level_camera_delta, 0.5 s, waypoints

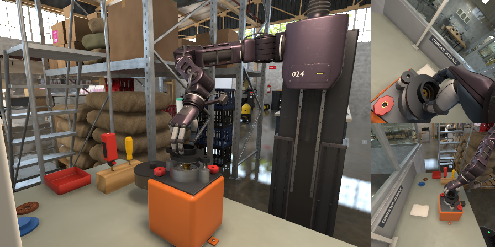R 2 166 526, 0 100 0, -59 1 -81, 42, tips 11 13 105, 20 69 105, 5 67 105, -8 36 47, -18 35 43. Base. Camera 409, 0 18 98, 100 0 0

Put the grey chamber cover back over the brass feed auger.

R498499501500500500485t505543482i498475494m500478492r500499500l500500500 B500500500
